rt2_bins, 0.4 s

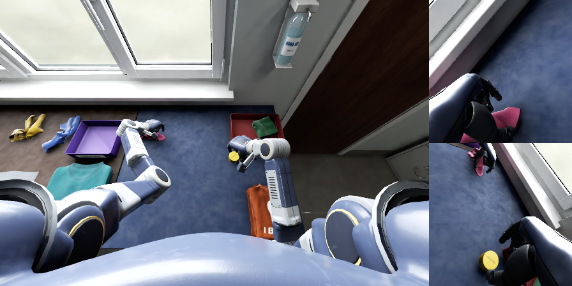R 388 -92 163, 0 0 -100, 76 65 0, 34, tips 15 13 125, 15 80 125, 6 43 75, -10 40 66, -21 39 60. L 577 313 38, 2 -1 -100, -94 35 -3, 33, tips 15 -14 124, 15 -80 125, 6 -43 74, -10 -40 66, -21 -39 59. Base. Head 0 60. Camera 100 1 778, 50 0 -87, 0 -100 0

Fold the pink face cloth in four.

0 128 128 128 128 128 128 166 128 128 128 128 128 128 128 128 128 128 128 128 128 128 128 128 128 127 128 128 128 167 128 128 128 128 128 128 128 128 128 128 128 128 128 128 128 128 128 128 128 128
